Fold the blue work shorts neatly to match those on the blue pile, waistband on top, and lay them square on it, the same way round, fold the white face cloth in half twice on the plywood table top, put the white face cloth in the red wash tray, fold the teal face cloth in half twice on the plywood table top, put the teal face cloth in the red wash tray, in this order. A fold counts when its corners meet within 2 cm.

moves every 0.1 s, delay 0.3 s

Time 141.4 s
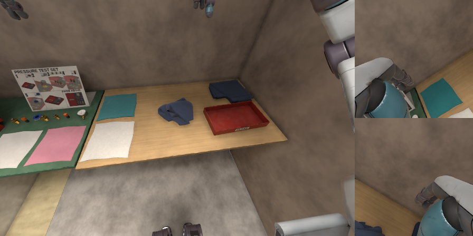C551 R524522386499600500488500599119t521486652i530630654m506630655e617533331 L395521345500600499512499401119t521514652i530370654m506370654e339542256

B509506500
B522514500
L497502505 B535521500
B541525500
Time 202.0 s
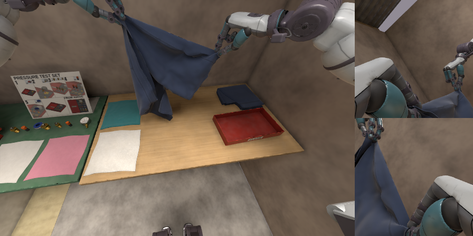C551 R546553384465585540443447563000t520546653i525562654m509555579e666551278 L456527382566571526434571475000t519455654i529438655m506439655e350557278

hold
hold
hold
hold
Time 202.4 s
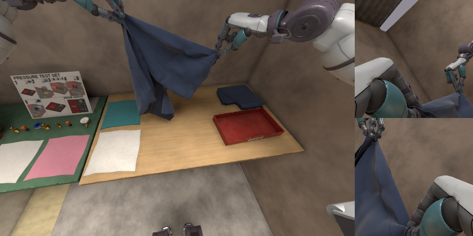C551 R546554384465585540443447563000t520546653i525562654m509555579e666551277 L456526382566571526434571474000t519455654i529438655m506439655e350556277

hold
hold
hold
hold
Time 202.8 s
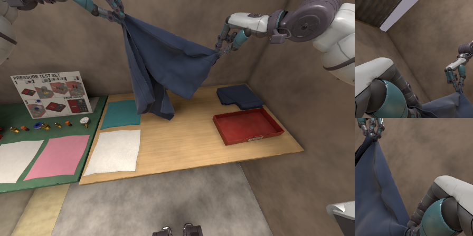C551 R546554384465585539443447563000t520546653i525562654m509555579e666551277 L456526382566571526434571474000t519455654i529438655m506439655e350556277

hold
hold
hold
hold
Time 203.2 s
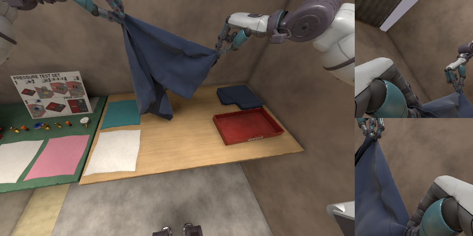C551 R546554384465585540443447563000t520546653i525562654m509555579e666551277 L456526382566571526434571474000t519455654i529438655m506439655e350556277

hold
hold
hold
hold
